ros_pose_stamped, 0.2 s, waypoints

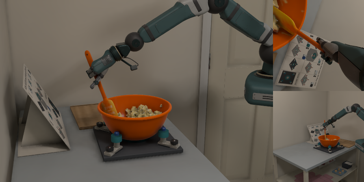R 741 385 250, 80 -18 -58, 17 98 -7, 0, tips 64 97 79, 23 46 57, 5 44 54. Base. Camera 29 1611 606, 36 -89 -28, -93 -38 0
pose: {position: {x: 0.7409, y: 0.3853, z: 0.2500}, orientation: {x: 0.057, y: 0.887, z: -0.071, w: 0.454}}
gripper: {position: 0.0000}
thumb: {thumb_x: 0.0637, thumb_y: 0.0968, thumb_z: 0.0786}
index: {index_x: 0.0228, index_y: 0.0461, index_z: 0.0568}
middle: {middle_x: 0.0050, middle_y: 0.0445, middle_z: 0.0536}
base: {forward: 0.0000, left: 0.0000, turn_left: 0.000}

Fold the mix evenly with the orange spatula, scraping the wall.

pose: {position: {x: 0.7178, y: 0.3405, z: 0.2503}, orientation: {x: 0.096, y: 0.874, z: -0.054, w: 0.473}}
thumb: {thumb_x: 0.0646, thumb_y: 0.0956, thumb_z: 0.0797}
index: {index_x: 0.0228, index_y: 0.0491, index_z: 0.0548}
middle: {middle_x: 0.0050, middle_y: 0.0475, middle_z: 0.0516}
base: {forward: -0.0001, left: 0.0000, turn_left: 0.000}
